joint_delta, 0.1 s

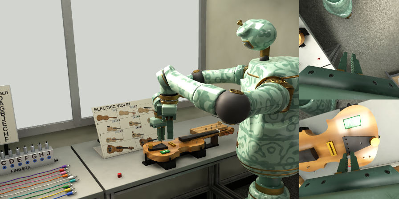R joints 90 29 -105 80 -116 85 -103, 530 -170 115, -1 1 -100, 77 64 0, 10. L joints 105 63 -87 114 140 -122 98, 420 300 314, -1 0 -100, -7 100 0, 13. Torso joints 369. Base. Camera 292 1284 684, 19 -95 -23, -98 -19 -3

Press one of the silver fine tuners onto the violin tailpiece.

R492496500494498493503490 B500500500
